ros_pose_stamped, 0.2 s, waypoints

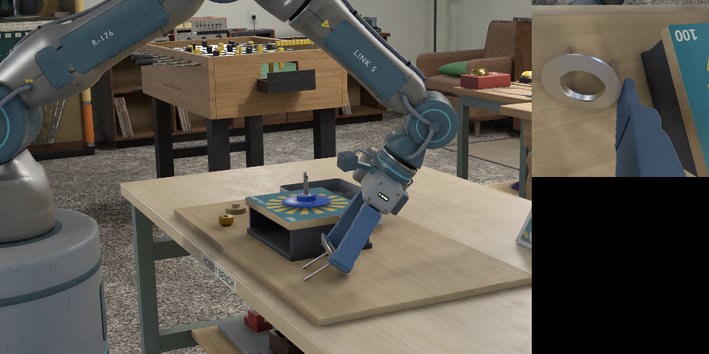R 511 -157 47, -50 32 -80, 43 90 8, 90. Camera -70 -1352 460, 36 91 -22, 93 -37 -4
pose: {position: {x: 0.5107, y: -0.1566, z: 0.0467}, orientation: {x: -0.200, y: -0.928, z: -0.108, w: 0.294}}
gripper: {position: 0.0897}

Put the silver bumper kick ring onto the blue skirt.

pose: {position: {x: 0.5107, y: -0.1569, z: 0.0463}, orientation: {x: -0.200, y: -0.928, z: -0.108, w: 0.294}}
gripper: {position: 0.0496}
